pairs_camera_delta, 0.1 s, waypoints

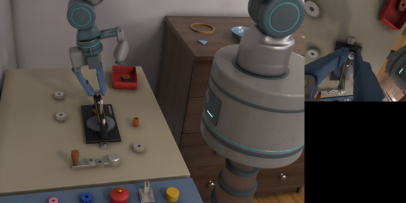R -155 -32 1144, 12 82 56, 97 -23 13, 18. Base. Camera 652, 10 -85 -52

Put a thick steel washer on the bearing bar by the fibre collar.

position x=-2 y=+1 z=+0 rotation rx=+0.1 ry=+0.3 rz=-0.1 grip=-4
